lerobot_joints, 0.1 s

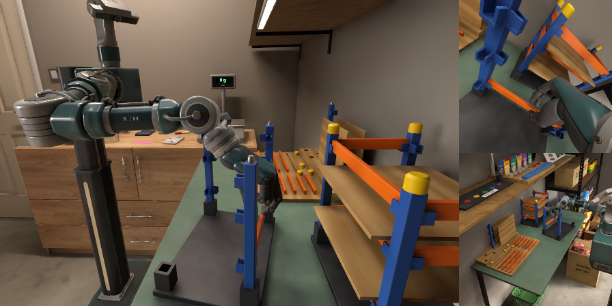R joints 65 75 -62 77 73 -54 14, 593 -518 128, 3 -2 -100, 98 -18 3, 13, tips 15 33 125, 23 61 125, 7 61 125, -10 41 65, -22 40 59. Torso joints 744. Base. Camera 569 -986 400, -7 95 -31, 100 6 -2
{"j1.pos": 64.8, "j2.pos": 75.1, "j3.pos": -61.8, "j4.pos": 77.4, "j5.pos": 73.4, "j6.pos": -54.2, "j7.pos": 13.7, "grip.pos": 14, "thumb_x.pos": 14.8, "thumb_y.pos": 32.6, "thumb_z.pos": 124.7, "index_x.pos": 23.3, "index_y.pos": 60.7, "index_z.pos": 125.5, "middle_x.pos": 6.5, "middle_y.pos": 60.7, "middle_z.pos": 125.1, "ring_x.pos": -9.8, "ring_y.pos": 41.0, "ring_z.pos": 65.3, "little_x.pos": -21.8, "little_y.pos": 39.7, "little_z.pos": 59.2, "t1.pos": 743.7, "forward.pos": 0.0, "left.pos": 0.0, "turn_left.pos": 0.0}

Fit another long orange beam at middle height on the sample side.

{"j1.pos": 64.7, "j2.pos": 79.0, "j3.pos": -61.1, "j4.pos": 83.8, "j5.pos": 73.4, "j6.pos": -55.9, "j7.pos": 16.9, "grip.pos": 14, "thumb_x.pos": 14.9, "thumb_y.pos": 32.5, "thumb_z.pos": 124.7, "index_x.pos": 22.5, "index_y.pos": 60.0, "index_z.pos": 125.6, "middle_x.pos": 6.5, "middle_y.pos": 60.0, "middle_z.pos": 125.2, "ring_x.pos": -9.8, "ring_y.pos": 40.2, "ring_z.pos": 65.6, "little_x.pos": -20.7, "little_y.pos": 38.7, "little_z.pos": 59.8, "t1.pos": 743.7, "forward.pos": 0.0, "left.pos": 0.1, "turn_left.pos": 0.0}
